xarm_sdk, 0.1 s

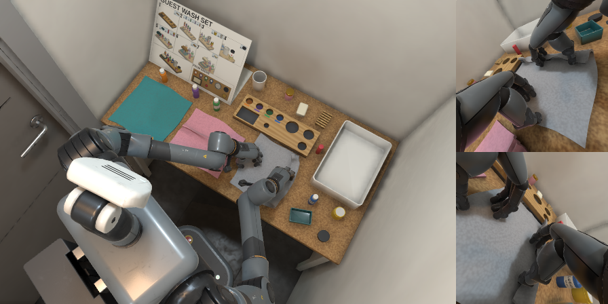R 531 -35 21, 9 -19 -98, 95 30 3, 70, tips 17 3 124, 28 90 125, 6 90 125, -16 90 121. L 498 98 19, -6 -12 -99, -91 41 0, 35, tips 17 -21 123, 26 -73 124, 6 -73 124, -15 -73 121. Base. Camera 123 -220 1408, 23 27 -93, 76 -64 0
right.set_servo_cartesian([530.9, -34.9, 20.6, 178.0, 11.8, 107.1])
right.set_gripper_position(618)
right.move_thumb(16.8, 3.4, 123.8)
right.move_index(27.5, 89.9, 124.7)
right.move_middle(5.6, 89.7, 124.8)
right.move_ring(-16.4, 89.7, 121.5)
left.set_servo_cartesian([498.3, 97.5, 19.1, 179.9, -7.6, -114.1])
left.set_gripper_position(309)
left.move_thumb(16.8, -21.4, 123.1)
left.move_index(25.9, -72.8, 124.3)
left.move_middle(5.6, -72.9, 124.2)
left.move_ring(-14.9, -72.9, 120.7)
base.move(0.0, 0.0, 0.0)

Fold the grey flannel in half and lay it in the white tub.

right.set_servo_cartesian([534.8, -46.1, 20.5, 178.0, 11.8, 107.2])
right.set_gripper_position(616)
right.move_thumb(16.3, 3.7, 123.8)
right.move_index(27.2, 90.1, 124.6)
right.move_middle(5.6, 89.9, 124.8)
right.move_ring(-16.2, 89.9, 121.4)
left.set_servo_cartesian([496.9, 97.5, 16.5, 179.6, -7.8, -114.2])
left.set_gripper_position(314)
left.move_thumb(16.9, -21.4, 124.1)
left.move_index(26.0, -72.7, 124.3)
left.move_middle(5.6, -74.1, 124.8)
left.move_ring(-15.1, -73.6, 121.2)
